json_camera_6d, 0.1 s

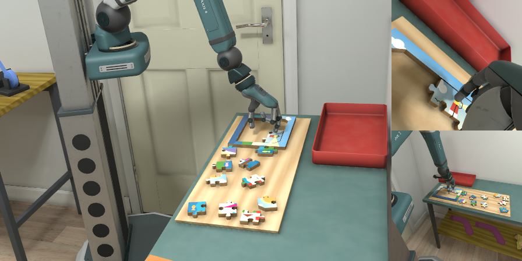R 211 -12 1539, 1 91 41, 90 17 -39, 39, tips 15 9 124, 15 84 125, 6 43 74. Camera 699, -10 -90 -42
{"arm": {"position": [0.211, -0.012, 1.539], "rotation": [0.430, -0.372, 0.823, 0.903, 0.172, -0.394], "gripper": 0.039, "thumb": [0.015, 0.009, 0.124], "index": [0.015, 0.084, 0.125], "middle": [0.006, 0.043, 0.074]}}

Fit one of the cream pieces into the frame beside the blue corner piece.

{"arm": {"position": [0.211, -0.014, 1.538], "rotation": [0.428, -0.374, 0.822, 0.904, 0.173, -0.392], "gripper": 0.039, "thumb": [0.015, 0.009, 0.124], "index": [0.015, 0.084, 0.125], "middle": [0.006, 0.043, 0.074]}}
